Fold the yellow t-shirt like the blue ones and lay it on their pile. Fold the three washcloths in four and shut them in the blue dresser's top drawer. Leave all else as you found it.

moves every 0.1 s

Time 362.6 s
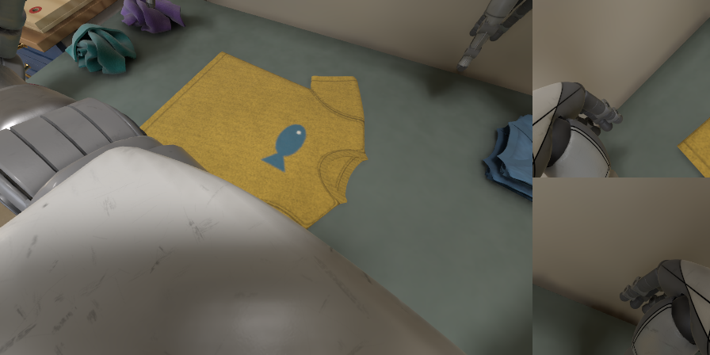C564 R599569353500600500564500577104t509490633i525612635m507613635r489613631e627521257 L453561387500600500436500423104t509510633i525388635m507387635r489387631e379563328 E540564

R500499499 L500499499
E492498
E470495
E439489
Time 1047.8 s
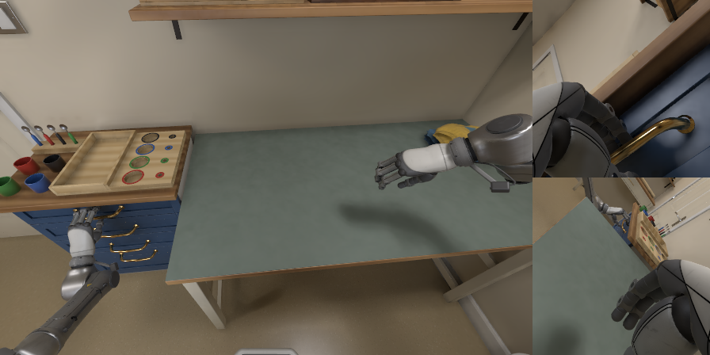C546 R586611349490595530401488504039t514523634i525579635m507579635r489579631e648530266 L348668364481522596504598479027t515470634i525424637m507429635r489428631e385631248 E500546

L501498486t500501500i500504499m500499500r500499500
L501498485t499504500i500501499m500497500r500496500
L501498486t500501500i500502500m500499500r500499500
L501498486t500503500i500498500m500497500r500497500
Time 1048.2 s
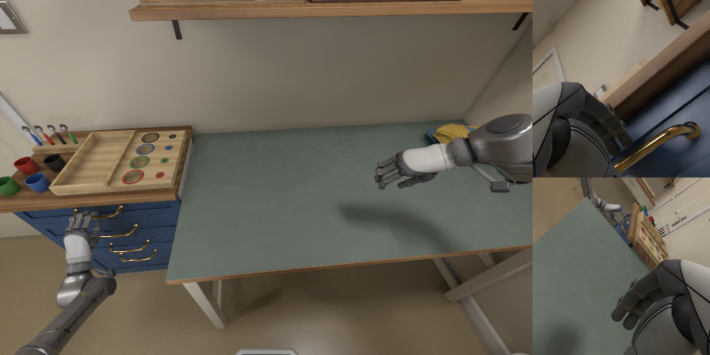C546 R586611349490595530401488504039t514523634i525579635m507579635r489579631e648530266 L349668358481522596504598479030t515473634i525426636m507426635r489425631e384631241 E500546

L501498485t500501500i499500500m500499500r500499500
L502496482499500499500t499504500i500496500m500496500r500496500
L502495478497500499500t500501500i500499500m499500500r500500499
L502493475497500499500t500503500i500497500m500497500r500497500
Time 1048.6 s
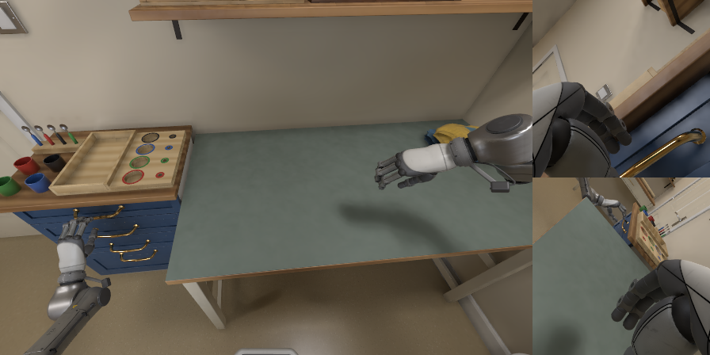C546 R586611349490595530401488504039t514523634i525579635m507579635r489579631e648530266 L350666351481524595505597476036t514475634i525423636m507423635r489423631e383630230 E500546

L503492474497501499500t500500499i500500499m500500499r500500501
L503493474497501499500t499504500i500496500m500496500r500496500
L502493474496500499500t500501500i500499500m500499500r500499500e495490469
L502492475496500499500t499504500i500496500m500496500r500496500e495489470
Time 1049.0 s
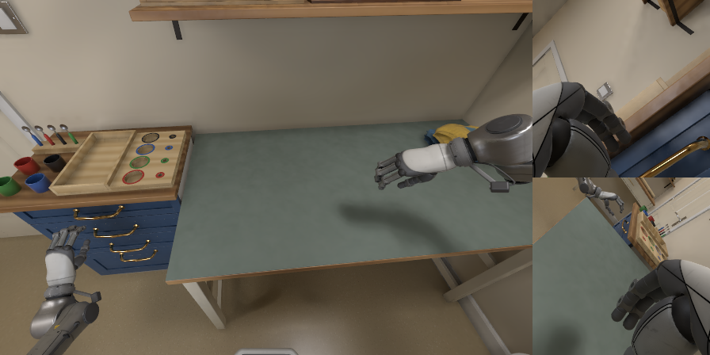C546 R586611349490595530401488504039t514523634i525579635m507579635r489579631e648530266 L351664340482530594506595471040t514478634i525421635m506421635r489420631e381627216 E500546

L502491476497500500500t500501500i500499500m500499500r500499500
L502490477497500500500t499504500i500496500m500496500r500496500
L502490477497501499500t500501500i500499500m500499500r500499500
L502490476497501499500t499504500i500496500m500496500r500496500
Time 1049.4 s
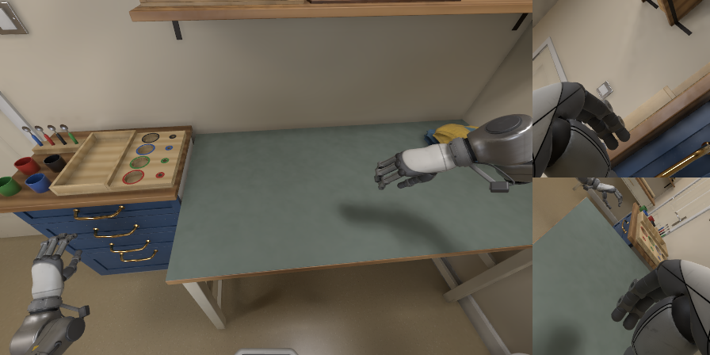C546 R586611350490595530401488504039t514523634i525579635m507579635r489579631e648530266 L352660329482536592507593465046t513480634i525418635m506418635r489417631e381623204 E500546

L502490476496500499500t500501500i500499500m500499500r500499500
L502490477496500499500t499504500i500496500m500496500r500496500
L502490477497500499500t499506500i500494500m500494500r500494500
L501493484498500499500t499509500i500491500m500491500r500491500
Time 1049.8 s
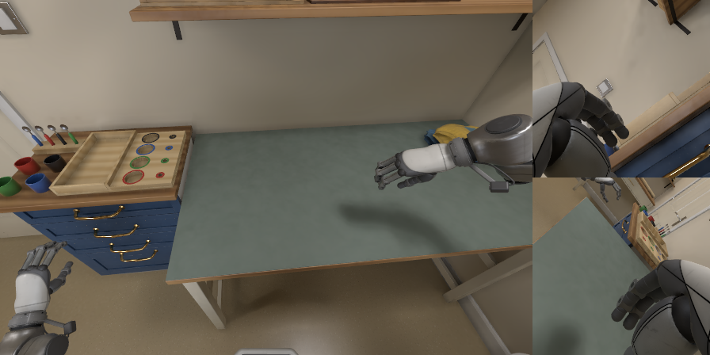C546 R586611350490595530401488504039t514523634i525579635m507579635r489579631e648530266 L353656320483541589508591460057t513486634i525412635m506412635r489411631e382618192 E500546

Lt498510500i500490500m500490500r500490500
L500499499t498511500i500489500m500489500r500489500
Lt499509500i500492500m500492500r500492500
Lm500495500
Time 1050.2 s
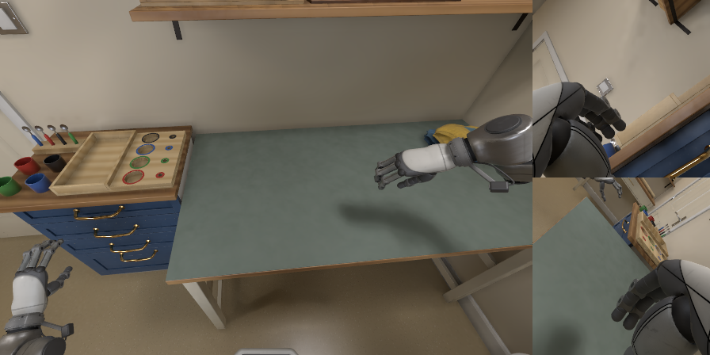C546 R586611350490595530401488504039t514523634i525579635m507579635r489579631e648530266 L353656319483542589509591459082t511498634i525400635m507400635r488399632e382617190 E500546

hold
hold
hold
hold
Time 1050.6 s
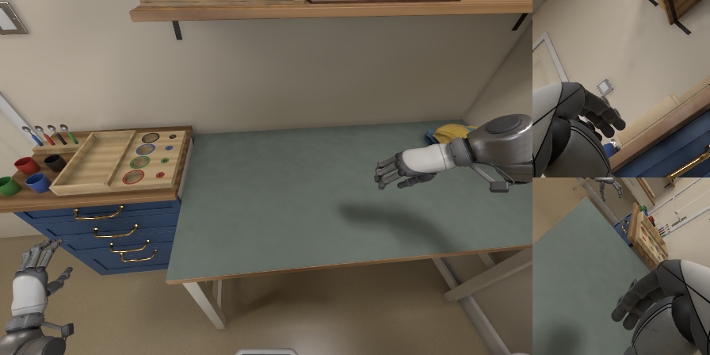C546 R586611350490595530401488504039t514523634i525579635m507579635r489579631e648530266 L353656319483541589509591459084t510500634i525399635m507399635r488399632e382617190 E500546

hold
hold
hold
hold
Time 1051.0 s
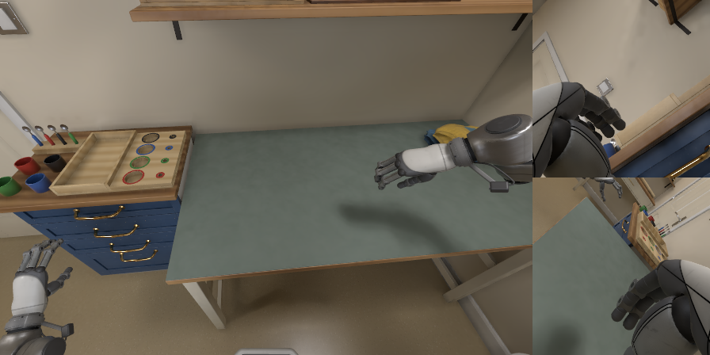C546 R586611350490595530401488504039t514523634i525579635m507579635r489579631e648530266 L353656319483541589509591459084t510500634i525399635m507399635r488399632e382617190 E500546

done
